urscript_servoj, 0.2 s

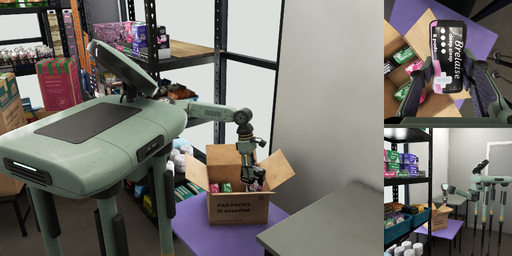R joints -28 109 82 114 62 76 7, 564 -289 908, -12 -23 -97, -99 8 10, 43. Torso joints 597. Base. Camera -603 -638 1641, 80 44 -40, 47 -88 -2
servoj([-0.4802, 1.9035, 1.4330, 1.9821, 1.0812, 1.3329, 0.1284])
rq_move(163)
set_torso([0.597])
set_base([0.000, 0.000, 0.0000])

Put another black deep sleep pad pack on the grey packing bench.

servoj([-0.4157, 1.9055, 1.4203, 2.0035, 1.1372, 1.3094, -0.1318])
rq_move(166)
